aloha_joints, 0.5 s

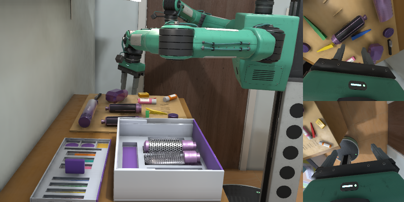R joints 97 57 -77 123 -76 104 -112, 458 -253 241, 0 0 -100, 0 -100 0, 110. L joints 94 41 -97 106 87 -78 120, 588 161 100, 11 -7 -99, 82 -56 13, 54. Torso joints 565. Base. Camera 338 1508 448, 11 -95 -28, -99 -12 5
[1.634, 0.720, -1.696, 1.846, 1.523, -1.368, 2.099, 0.49, 1.697, 1.003, -1.342, 2.149, -1.335, 1.809, -1.961, 1.00, 0.565, 0.000, 0.000, 0.000]

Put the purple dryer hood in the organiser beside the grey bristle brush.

[1.604, 0.406, -1.681, 1.573, 1.466, -1.357, 2.367, 0.49, 1.695, 1.004, -1.343, 2.151, -1.336, 1.807, -1.960, 1.00, 0.567, 0.000, 0.000, 0.000]
